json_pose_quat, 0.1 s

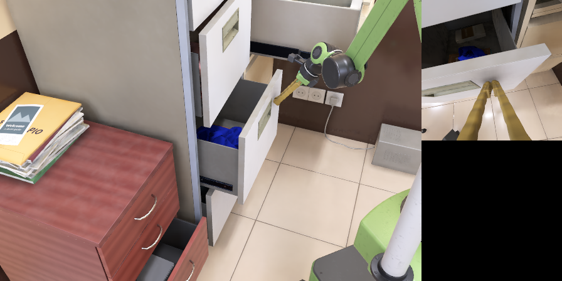R 732 71 219, 39 40 -83, 71 -70 0, 0. Camera -339 740 1112, 71 -26 -66, -37 -93 -3
{"arm": {"position": [0.732, 0.071, 0.219], "rotation": [0.114, -0.882, -0.367, -0.271], "gripper": 0.000}}

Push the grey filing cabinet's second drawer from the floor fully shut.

{"arm": {"position": [0.767, 0.109, 0.219], "rotation": [0.123, -0.874, -0.367, -0.294]}}
